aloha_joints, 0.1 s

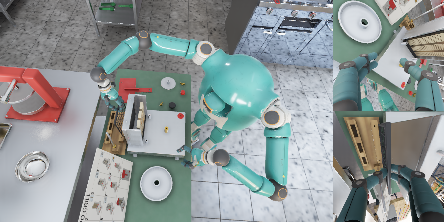R joints 93 70 -79 68 119 -84 -121, 554 -323 272, -4 33 -94, -72 64 26, 2, tips 0 -10 145, 12 10 146, -12 10 146. L joints 47 55 -32 129 -115 71 -20, 429 88 223, 34 -54 -77, -8 -83 55, 50, tips 0 34 146, 12 -33 147, -12 -33 147. Torso joints 469. Base. Camera 690 204 1174, -33 -35 -88, -78 62 5
[0.824, 0.967, -0.556, 2.255, -2.000, 1.242, -0.353, 0.39, 0.000, 0.034, 0.146, 0.012, -0.033, 0.147, -0.012, -0.033, 0.147, 1.621, 1.227, -1.372, 1.180, 2.075, -1.470, -2.113, 0.02, 0.000, -0.010, 0.145, 0.012, 0.010, 0.146, -0.012, 0.010, 0.146, 0.469, 0.000, 0.000, 0.000]

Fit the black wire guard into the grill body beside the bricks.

[0.826, 0.969, -0.552, 2.260, -1.999, 1.244, -0.350, 0.40, 0.000, 0.034, 0.146, 0.012, -0.033, 0.147, -0.012, -0.033, 0.147, 1.715, 1.235, -1.533, 1.176, 2.173, -1.428, -2.148, 0.00, 0.000, 0.010, 0.135, 0.012, -0.004, 0.139, -0.012, -0.007, 0.138, 0.468, 0.000, 0.000, 0.000]
